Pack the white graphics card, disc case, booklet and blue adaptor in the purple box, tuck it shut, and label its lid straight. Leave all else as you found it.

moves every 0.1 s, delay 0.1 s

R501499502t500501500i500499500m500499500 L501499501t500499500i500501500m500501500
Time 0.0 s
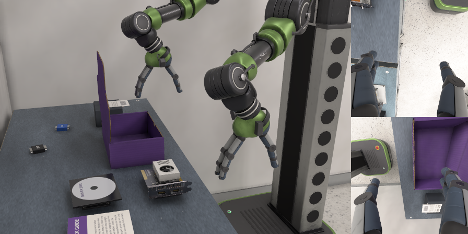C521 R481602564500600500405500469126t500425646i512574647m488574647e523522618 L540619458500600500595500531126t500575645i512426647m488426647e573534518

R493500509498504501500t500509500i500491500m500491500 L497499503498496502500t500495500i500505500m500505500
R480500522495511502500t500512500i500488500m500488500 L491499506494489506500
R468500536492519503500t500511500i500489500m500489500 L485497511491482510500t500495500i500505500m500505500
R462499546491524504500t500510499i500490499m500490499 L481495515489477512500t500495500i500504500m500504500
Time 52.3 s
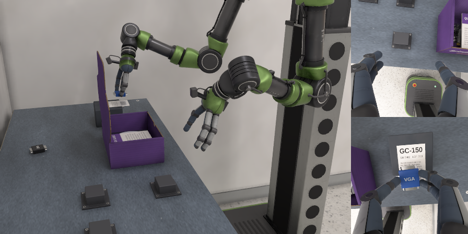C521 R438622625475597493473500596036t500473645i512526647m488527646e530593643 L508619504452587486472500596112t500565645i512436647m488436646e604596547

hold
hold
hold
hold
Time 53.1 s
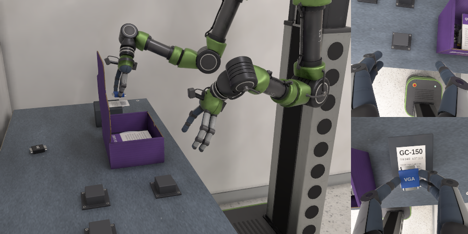C521 R438622625475597493473500596036t500473645i512526647m488527646e530593643 L508619504452587486472500596112t500565645i512436647m488436646e604596547

R503499498 L500496501500501501500t500499500m500501500
R507498488500500499500 L489481503499503505500t500491500i500508499m500510500
R513497476501500497500 L476463505498506510500t500488500i500511499m500512500
R517497467502500495500 L466449507498509514500t500488500i500511499m500512500
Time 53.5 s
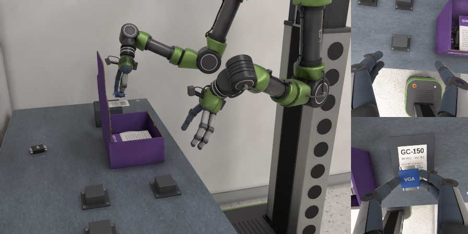C521 R439622623476597493473500596036t500473645i512526647m488527646e530593643 L506616505450585487474500597104t500561646i512440647m488441647e603596546

R519497462502500495500 L462443508498510516500t500488500i500512500m500512500
R519497461501500496500 L461441508498511517500t500488500i500513500m500512500
R518497460 L461441509498511517500t500488500i500513500m500512500
R516498460 L459442510498511517500t500498500i500502500m500502500
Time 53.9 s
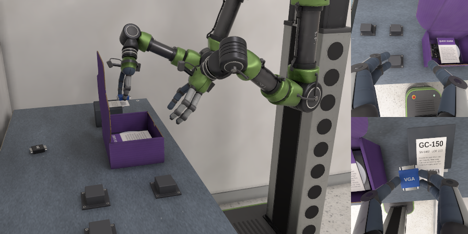C521 R445621611481598495473499596036t500473645i512526647m488527646e532594640 L493598507435575491485499599075t500546646i512454646m488455646e595598540

R515499459 L458444512498510517500t500494500i500504500m500505500
R514499459 L455448516498508516500t500499500i500501500m500501500
R513499459 L452451519498505515500t500494500i500505500m500505500
R513499459 L449456523499502513500t500498500i500503500m500503500
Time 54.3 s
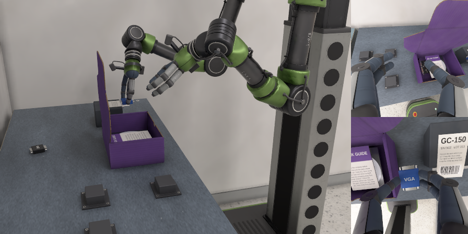C521 R449621598481598495473499596036t500473645i512526647m488527646e534594636 L478580511422562497495500600065t500541646i512459646m488460647e583598532

R513499459 L447459525500501512500t500496500
R513499459 L445466524500500511500t500499500i500501500
R513499459 L444473521500500511500t500500499i500501500
R513499459 L447485514500500508500t500501500
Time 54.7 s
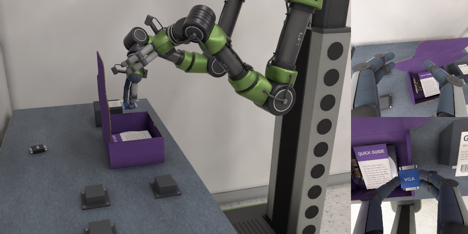C521 R453621584481598495473499596036t500473645i512526647m488527646e535594633 L460567519414551497497500600060t500538646i512461646m488462647e571595527

R513499459 L452495507500500506500
R513499459 L456504501
R513499459 L458508498500500503500
R513499459 L459510496
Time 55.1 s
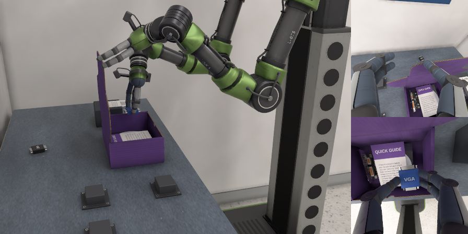C521 R457621571481598495473499596036t500473645i512526647m488527646e535594629 L444565521411546497496500600061t500539646i512461646m488462647e560592526

R512499461 L461511496500500502500
R509499472 L472508497
R506500485
hold
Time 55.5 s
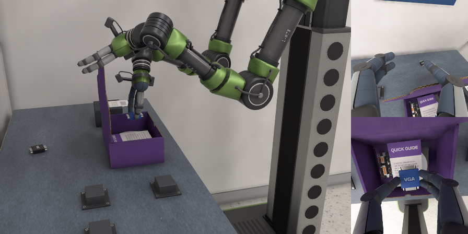C521 R461621559481598495473499596036t500473645i512526647m488527646e535593625 L432568520410544497497500600061t500539646i512462646m488462647e553590525

hold
hold
hold
hold
hold
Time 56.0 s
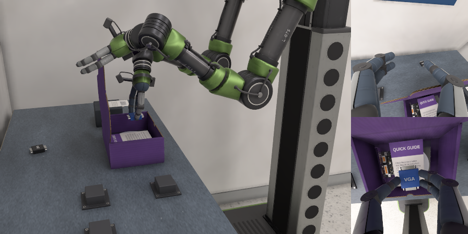C521 R461621558481598495473500596036t500473645i512526647m488527646e535593625 L431569520410544497497500600061t500539646i512462646m488462647e553589525

R500499501 L501499501
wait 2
R497514500
R495529500 L501499501
R495540500
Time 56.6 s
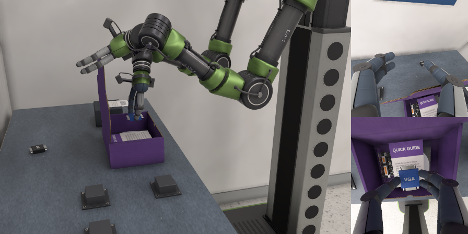C521 R460623558481598495473500596036t500473645i512526647m488527646e535593625 L431568520410544497497500600061t500539646i512462646m488462647e553589525

R498542500
R500535501500500500500
R501526501
R501515501
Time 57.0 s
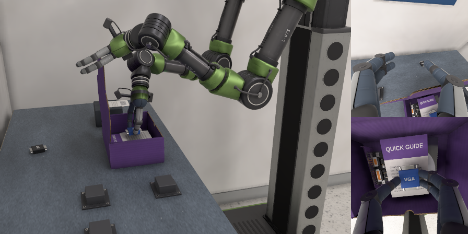C521 R459636558482598495473500596036t500473645i512526647m488527646e536593626 L431568520410544497497500600061t500539646i512462646m488462647e553589525

hold
hold
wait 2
R501498500t500505499i500495499m500496499
R501497500t500501500i500499500m500499500
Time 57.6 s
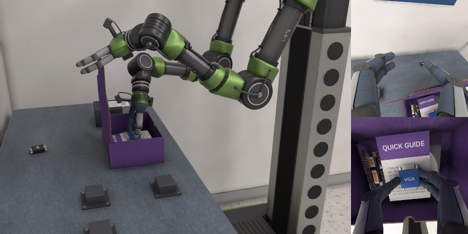C521 R459639558481598495473500596037t500473645i512526647m488527647e536594626 L431568520410544497497500600061t500539646i512462646m488462647e553589525

R502493500500500503500t500498500i500502500m500502500
R504487501500499507500t500497500i500503500m500503500
R510475502499498518500t500496500i500504500m500504500
R517466504498497529500t500492500i500508500m500508500
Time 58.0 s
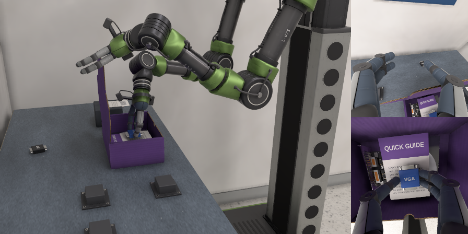C521 R460636558477597495472499596041t500471645i512529647m488529647e537594627 L431569520410544497497500600061t500539646i512462646m488462647e553589525

R525469505498497537500t500491500i500509500m500508500
R530479506497497541500 L503499501
R533491506497496543500 L507500503
R533499506497496541500 L513502505
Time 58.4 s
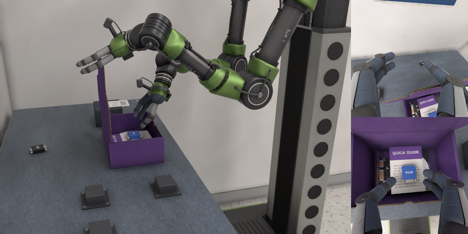C521 R466627560442581491471490595058t500462645i512537647m488537647e553598636 L432568520410544497497500600061t500539646i512462646m488462647e553589525

R527505505498497531500 L518502507500500501500
R519510504499498519500 L522503508500500502500
R510509502 L525502508500500503500
L527503508500500505500
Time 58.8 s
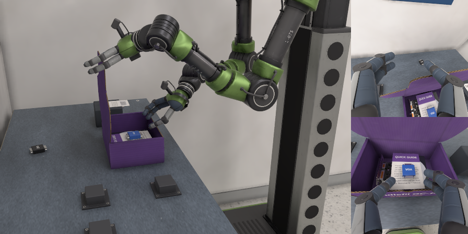C521 R474628561419557488473483595059t500461645i512538647m488538647e568597652 L437569522410543497496500600060t500539646i512462646m488462647e557591526

L529502508499500507500
L530503508499500510500
L530506509499500517500
Rt500499501 L529510509499500524500
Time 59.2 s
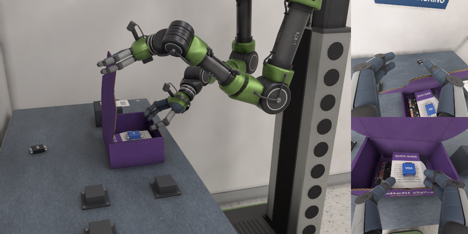C521 R474629561418556487473482595059t500461645i512538647m488538647e568597653 L446570524407535497496500600060t500539646i512462646m488462647e567595529

L526516508499500527500
L522523505499500526500
L516530503499499519500
Rt500499500 L510534501498499512500
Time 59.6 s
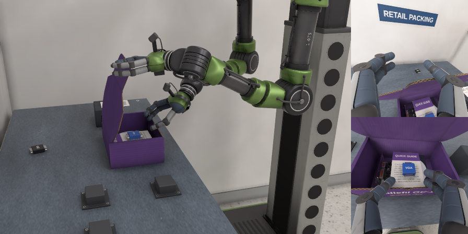C521 R474629561418556487473482595060t500461646i512538647m488538647e568597653 L454573527400508498498499600061t500539646i512462646m488462647e586598534

L506534501498499505500
R499501500 L501537500498499500500
L497535499
Rt500499499 L494531498498499499500t500498500
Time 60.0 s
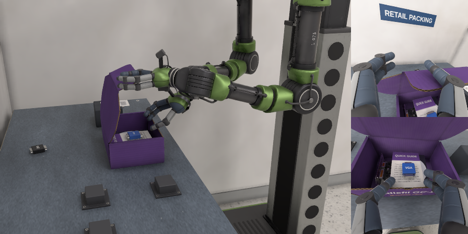C521 R474629561418556487473483595060t500461646i512538647m488538647e568597653 L457583528400503497497498600062t500540645i512462646m488462647e593598537

L492527498
L491522497
L493516498t500498500
R500498502 L496511497
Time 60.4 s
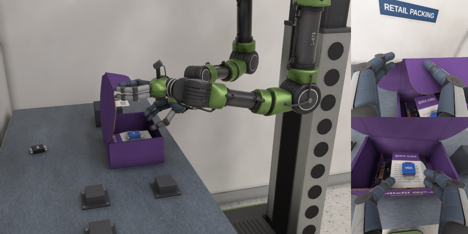C521 R474629561418556487473483595060t500460645i512538647m488538647e568597653 L454590527400502497497499600061t500540645i512462646m488462647e593598537

R497486513499498500500 L500502492499500497500
R492473528498496499500 L504493485499500495500
R481468547496492498500t500501500 L507487478499500493500
R471471561495488498500 L508484474498501492500t500497500
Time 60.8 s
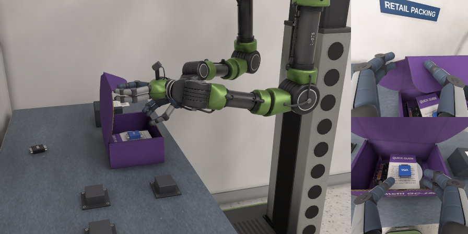C521 R473625566419557485471484594061t500460645i512538647m488538647e570597654 L455590525400505497497499600062t500541646i512462646m488462646e592598536

R464476569493485498500 L508486466498504490500t500496500
R460477571492484498500 L506489458498509487500
R457477570491483498500 L505494452499512485500
R454477569491483499500 L502497451499513484500
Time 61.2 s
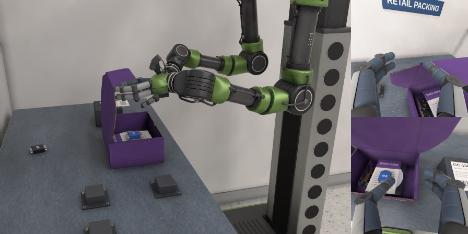C521 R461617588425558468455492589060t500461645i512538647m488538647e577596649 L457586514401516503503500600059t500537646i512462646m488462646e587598534

R448477564492482500500 L496502452498513485500t500501500
R442476559494481501500 L490506455497513485500t500502500
R434475549496481502500 L483511460497512486500
R428475539497481502500 L477515464497511486500
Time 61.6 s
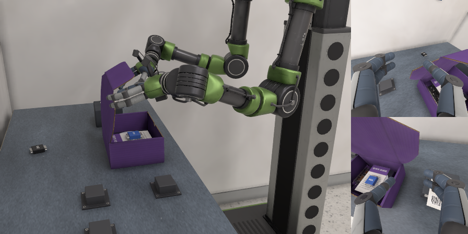C521 R444610607434554448437500578060t500461645i512538647m488538647e558598642 L455588498407533517518500598059t500538646i512462646m488462646e572595523

R425477523497483503500 L473518467496511486500
R426480507498486502500 L471521471496510487500
R431486486499491502500 L472525481497508491500
R440491472 L474529492
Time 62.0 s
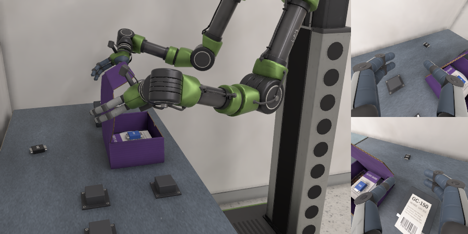C521 R420603614444550434424500565060t500461645i512538647m488538647e525591648 L447594488416547527530500595060t500539646i512462646m488462646e557588509

R460495474 L483522499
R480497484 L492512501
L498503501
hold
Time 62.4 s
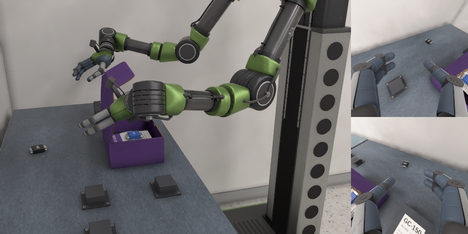C521 R407601606446550433422500563060t500461645i512538647m488538647e509583647 L441601487418549529533500594060t500539646i512462646m488462646e550583506

hold
L501500500500500499500
hold
L501499500
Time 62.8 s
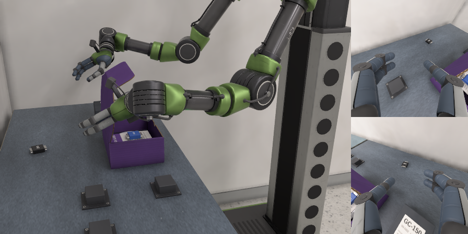C521 R407601606445550433422500563060t500461645i512538647m488538647e509583647 L441602487418550528533500594060t500539646i512462646m488462646e550583506

R501499500
hold
hold
hold
R501499500 L501498500
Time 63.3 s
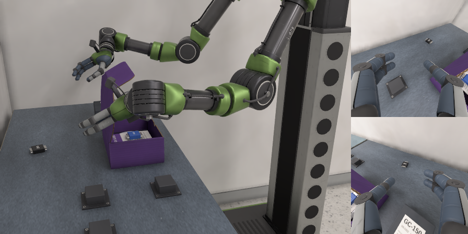C521 R407601606445550433422500563060t500461645i512538647m488538647e509583647 L441601487418550528533500594060t500539646i512462646m488462646e550583506

hold
hold
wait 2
R511498497499500504500 L508498508499500504500
R521497495498500507500 L515498516498500507500
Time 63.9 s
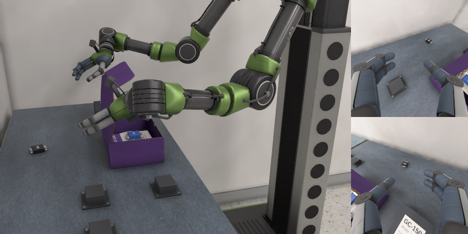C521 R407601606445550433422500563060t500461645i512538647m488538647e509583647 L441601487418550528533500594060t500539646i512462646m488462646e550583506

R530498496498500507500 L523499520498500508500
R533499500498500506500 L528500518499500506500
R533502503 L530502515
R532505503 L529504514
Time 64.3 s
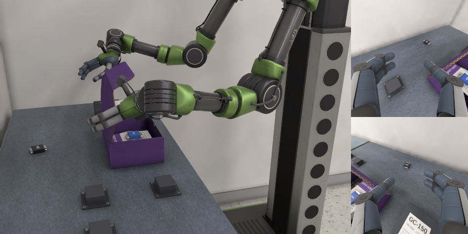C521 R415601605442545432423495563059t500462645i512538647m488538647e521589646 L448601492415544527532504595058t500537645i512462646m488462646e559589512

R532506501t500498501 L528505517t500503500
R532506497t500496501 L526506520t500505500
R532505493t500495501 L524505524t500506500
R532505489t500494501 L521505526t500507500
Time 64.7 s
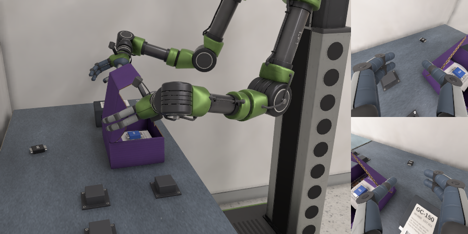C521 R424603606442544432423495563056t500464645i512538647m488538647e528592646 L455602496415544528533504594056t500535645i512462646m488462646e565592516

R530504486 L518504528t500506500
R527503482 L514503529t500505500
R522500478t500496500 L508500531
R517497475 L501497531
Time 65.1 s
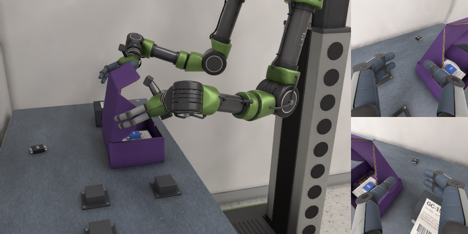C521 R434604602441544432423495563060t500461646i512538647m488538647e537595644 L461604505414544527533504594061t500540645i512462646m488462646e572595523

R510494473 L495494528
R504491475t500499499 L491491523
R501492482 L492492516t500501501
R500495492500500498500 L496495507501499499500
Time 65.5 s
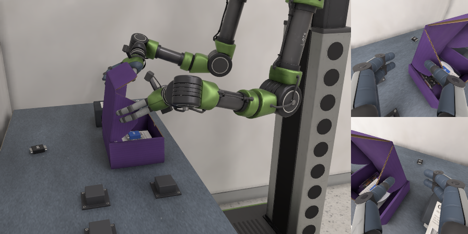C521 R438603593441544432423495563061t500460646i512538647m488538647e541596642 L460602515415544527532504594062t500541645i512462646m488462646e574596526

R496497507500505489500 L500497492505495491500
R492498519501510479500 L503498479510490482500
R487498524501515470500 L501498472514485473500t500501500
R484499522502517464500 L497498473517483468500
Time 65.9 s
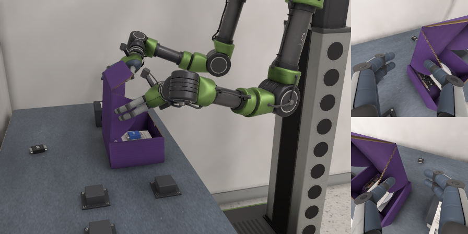C521 R436602594443550435425502566061t500460645i512538647m488538647e539596642 L460602513417550526528498596062t500540646i512462646m488462646e573596525

R482498516502519461500t500499500 L493499477518481466500
R481498511502520460500 L490498482519480465500
R483497504502521460500t500501500 L487498489519480465500t500499500
R485497498502521461500 L486496495519480465500
